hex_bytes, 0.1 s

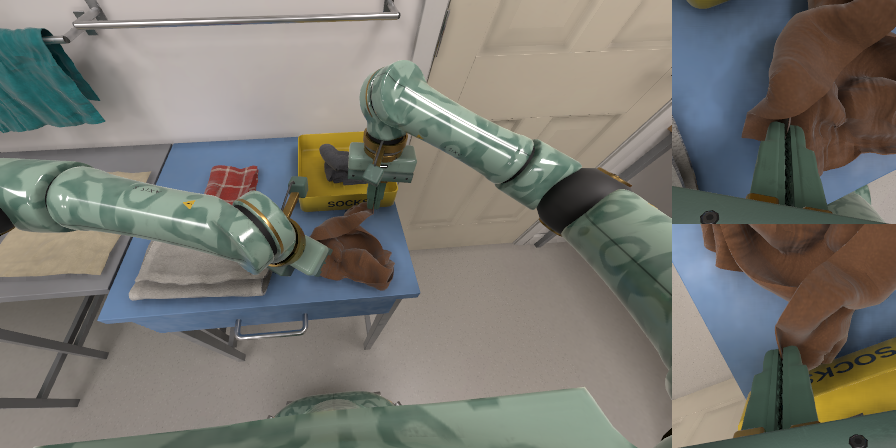R 76 401 334, -2 100 -9, -100 -1 8, 2. L -46 426 233, 22 90 37, 86 0 -52, 2. Base. Head -5 55. Camera 1281, 0 82 57, 100 0 0

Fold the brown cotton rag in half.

8197ED79F7F183F88AFCB8447DF7917C180A86AFF3800800800800800
